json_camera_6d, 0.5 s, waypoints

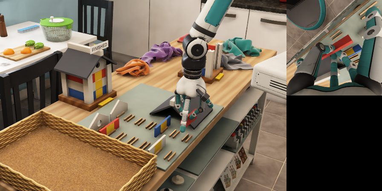R 159 69 1193, -2 89 45, -81 -27 51, 3, tips 0 -11 145, 102 -33 138, 5 7 146, -6 7 146, -103 -33 138. Base. Camera 696, 1 -89 -45
{"arm": {"position": [0.159, 0.069, 1.193], "rotation": [-0.581, 0.358, -0.730, -0.813, -0.275, 0.513], "gripper": 0.003, "thumb": [0.000, -0.011, 0.145], "index": [0.102, -0.033, 0.138], "middle": [0.005, 0.007, 0.146], "ring": [-0.006, 0.007, 0.146], "little": [-0.103, -0.033, 0.138]}, "base": [0.000, 0.000, 0.000]}

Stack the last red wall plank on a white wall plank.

{"arm": {"position": [0.182, -0.019, 1.272], "rotation": [-0.795, 0.265, -0.546, -0.607, -0.366, 0.706], "gripper": 0.018, "thumb": [0.000, 0.016, 0.125], "index": [0.090, -0.030, 0.145], "middle": [-0.011, -0.015, 0.126], "ring": [0.010, -0.014, 0.127], "little": [-0.099, -0.032, 0.140]}, "base": [0.000, 0.000, 0.000]}
